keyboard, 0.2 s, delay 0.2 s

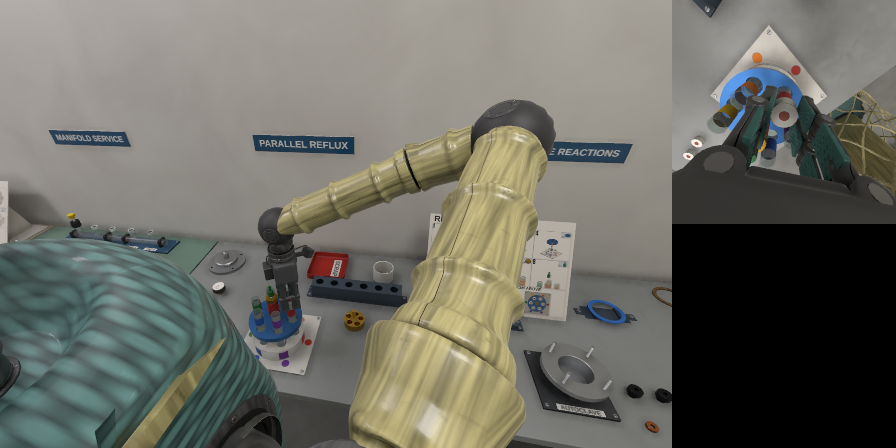R -148 610 594, 0 100 -1, 32 -1 -95, 27. Base. Camera 789, -2 54 84, 100 4 0

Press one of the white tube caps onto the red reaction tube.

> f3 x13
